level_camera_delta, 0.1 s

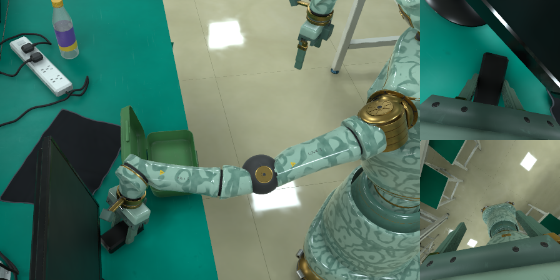R 327 858 1018, 0 100 0, 57 0 82, 110. L -173 1068 546, -21 95 -21, -69 1 73, 49. Camera 1089, 4 78 62, 100 -5 0

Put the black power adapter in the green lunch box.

R500500500 L505489496500499500490
